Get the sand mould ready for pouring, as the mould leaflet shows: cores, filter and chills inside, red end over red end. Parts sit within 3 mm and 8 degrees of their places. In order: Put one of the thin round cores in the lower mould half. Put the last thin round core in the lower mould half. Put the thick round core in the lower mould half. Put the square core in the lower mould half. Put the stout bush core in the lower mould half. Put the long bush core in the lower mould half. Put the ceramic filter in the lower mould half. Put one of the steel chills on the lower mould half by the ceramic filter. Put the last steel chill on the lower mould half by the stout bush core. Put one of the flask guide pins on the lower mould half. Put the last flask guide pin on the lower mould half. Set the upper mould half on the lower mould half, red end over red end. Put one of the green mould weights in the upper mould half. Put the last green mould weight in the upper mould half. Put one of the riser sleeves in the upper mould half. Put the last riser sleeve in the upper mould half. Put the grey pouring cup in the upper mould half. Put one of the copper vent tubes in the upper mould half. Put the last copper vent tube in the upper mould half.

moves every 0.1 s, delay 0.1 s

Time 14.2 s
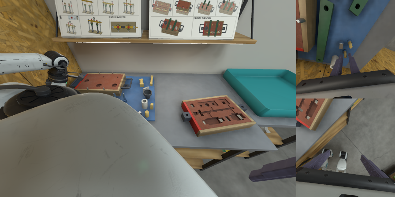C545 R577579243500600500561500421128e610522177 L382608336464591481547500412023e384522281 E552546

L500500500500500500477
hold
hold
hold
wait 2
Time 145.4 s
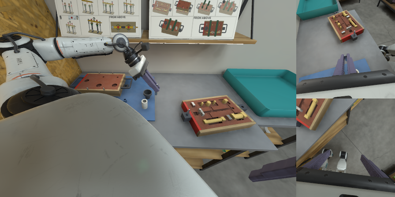C545 R576579243500600500561500421128e610521177 L517586348560579489482499402011e404531327 E552546

L554499495501495499500
L553499495501495500500
L554499496500495500500
L554499495500495499500
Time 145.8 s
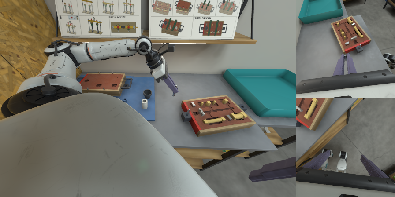C545 R576579243500600500561500421128e610521177 L540585346561579493489500401011e422539341 E552546

L554499495501495499500
L553499495501495500500e553510513
L553499495500495500500e554505509
L553499495500495499500
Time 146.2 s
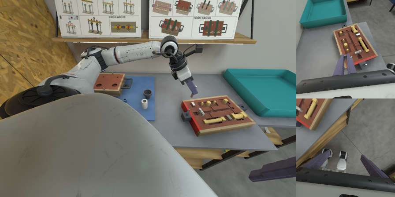C545 R576579243500600500561500421128e609521177 L564585344561579497496500400011e446546349 E552546

L553500496501495499500
L553500496501495500500
L553500495500495500500
L553500495500495499500
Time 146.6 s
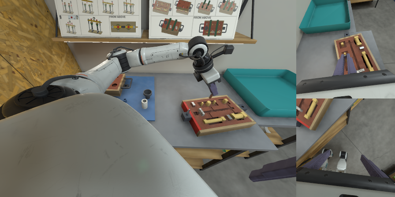C545 R576578243500600500561500421128e609521177 L588584341561579501503499400011e471548350 E552546

L553500496501495499500
L553501497501495500500
L553504496501495500500
L552507496501496499500
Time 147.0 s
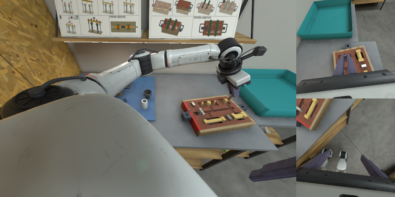C545 R576578243500600500561500421128e609521177 L611585339560580506510499401011e494547342 E552546

L549512497501496499500
L543518498501496499500
L528520499501497499500
L512519501
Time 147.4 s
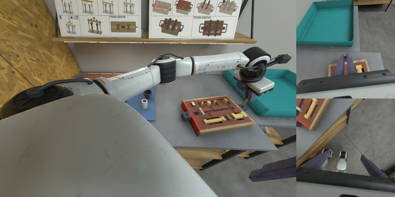C545 R576578243500600500561500421128e609521177 L631591336560579509516499401011e514546328 E552546

L503512503
hold
hold
L499500500
hold
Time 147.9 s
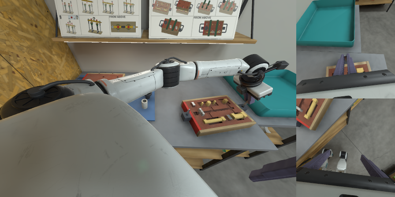C545 R576578243500600500561500421128e609521177 L633595337561579510516500401011e517548325 E552546

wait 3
L501501500
L501503500
L501504500
L500505500
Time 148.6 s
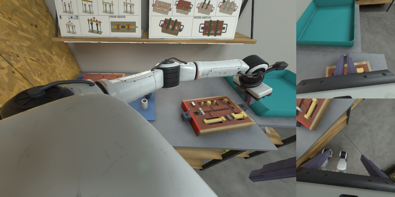C545 R576578243500600500561500421128e609521177 L633596337561579510516500401011e517548325 E552546

L500505500
L500505500
L500505500
L500505500
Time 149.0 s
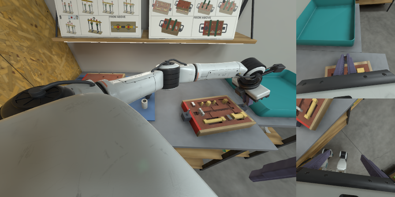C545 R576578243500600500561500421128e609521176 L633598337561579510516500401011e517549324 E552546

L500505500
L500505500
L500505500
L500505500
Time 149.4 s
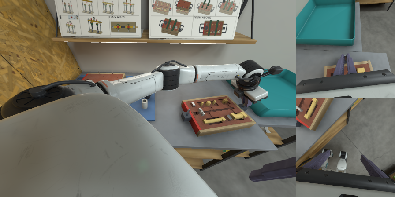C545 R576578243500600500561500421128e609521177 L633600337561579510516500401011e517550324 E552546

L500505500
L500505500
L500505500
L500504499
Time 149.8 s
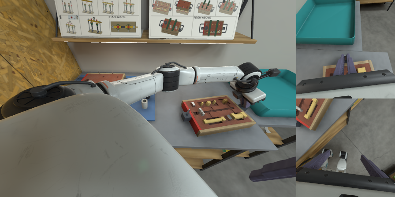C545 R576578243500600500561500421128e609521177 L633603337561579510516500401011e517551324 E552546

hold
hold
hold
L499501500500500501510
L499501500500500501509
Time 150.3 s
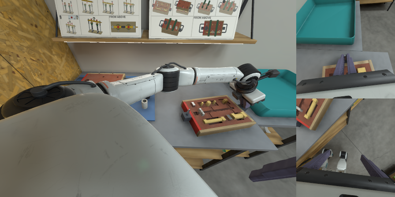C545 R576578243500600500561500421128e610521177 L634603337561579510516500401011e517552324 E552546

hold
hold
hold
hold
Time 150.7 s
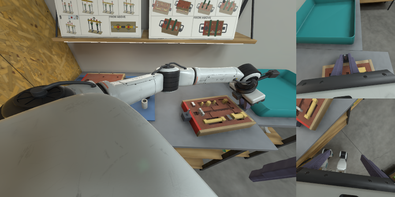C545 R576578243500600500561500421128e610521177 L633604337560579510516500401020e517551324 E552546

L501495500
L501488500500500499500
L500477500
L500467501
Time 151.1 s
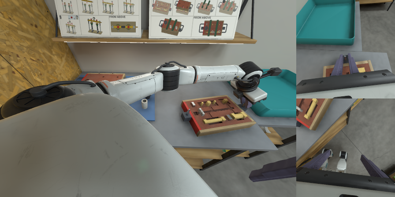C545 R576578243500600500561500421128e609521177 L633600337561579510516500401020e517551324 E552546

L496461500
L488459499
L476468499
L465482498
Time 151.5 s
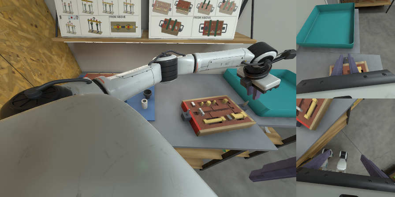C545 R576578243500600500561500421128e609521177 L630583337561578511517500401020e515543328 E552546

L463494498
L471501498
L482502498
hold
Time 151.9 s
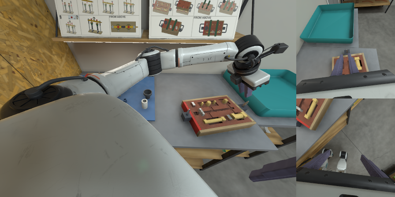C545 R577578243500600500561500421128e610521176 L616581336561578511517500401020e503544338 E552546

hold
hold
hold
hold
B500500504
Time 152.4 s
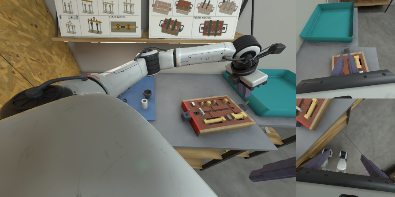C545 R576578243500600500561500421128e610521176 L615581336561579510517500401020e501544339 E552546

B500500512
B500500520
L499500501 B500500528
L499500501 B500500536
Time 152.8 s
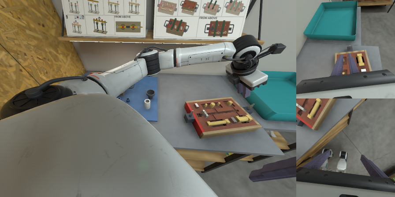C545 R576578243500600500561500421128e609521175 L615581336561579510517500401020e502544339 E552546

R500500501 B500500544
B500500550
L499501501 B500500556
B500500562
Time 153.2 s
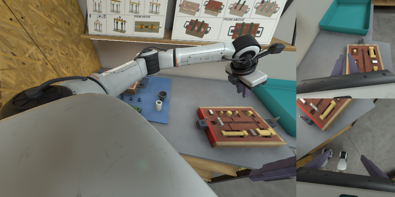C545 R576578244500600500561500421128e609521174 L615581336561579510517500401020e503544339 E552546

B500500568
B500500573
B500500576
B500500578
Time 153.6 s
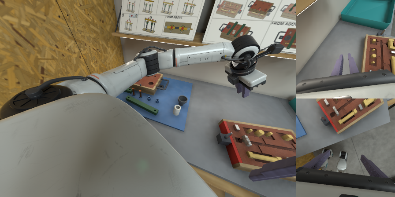C545 R576578244500600500561500421128e608521173 L615581336561579510517500401020e504544339 E552546

B500500580
R499500501 B500500582
B500500582
B500500582
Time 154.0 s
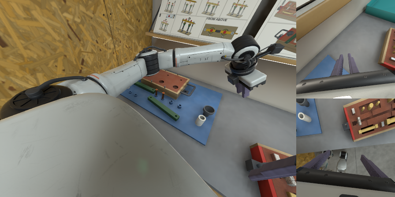C545 R576579244500600500561500421128e608521173 L615581336561579510516500401020e504544339 E552546

B500500580
B500500578
B500500575
B500500571
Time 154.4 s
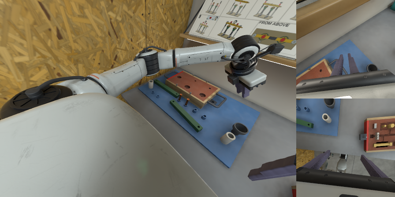C545 R576579244500600500561500421128e608521174 L615581336561579510516500401020e504544339 E552546

B500500566
R501500499 B500500561
B500500556
B500500549
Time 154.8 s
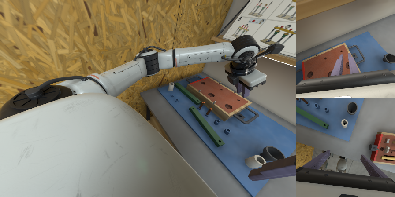C545 R577578244500600500561500421128e609521174 L615581336561579510516500401020e503544339 E552546

B500500542
L501500499 B500500534
B500500526
R500500499 B500500518
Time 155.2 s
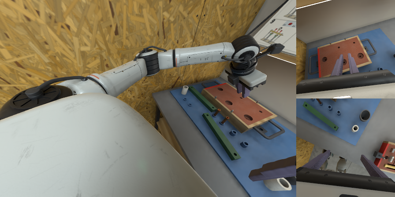C545 R577578244500600500561500421128e609521176 L615581336561579510516500401020e502544339 E552546

B500500510
L501499499
hold
hold
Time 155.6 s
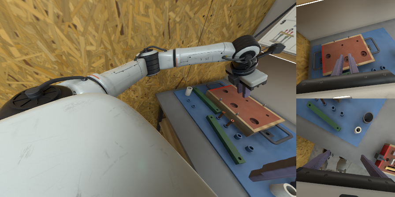C545 R576578244500600500561500421128e610521177 L615581336561579510516500401020e501544339 E552546

hold
E499500
E486500
E461500
E429500
